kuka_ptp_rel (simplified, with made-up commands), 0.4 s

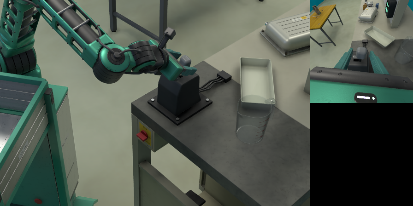R joints 132 26 13 97 -70 37 -21, 229 -650 1061, 73 -34 -59, -57 -78 -26, 62. Camera -1023 -811 2055, 72 15 -68, 21 -98 1

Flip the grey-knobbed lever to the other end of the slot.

PTP_REL {A1 -0.57, A2 0.08, A3 -0.02, A4 0.39, A5 0.76, A6 -0.45, A7 -0.49}
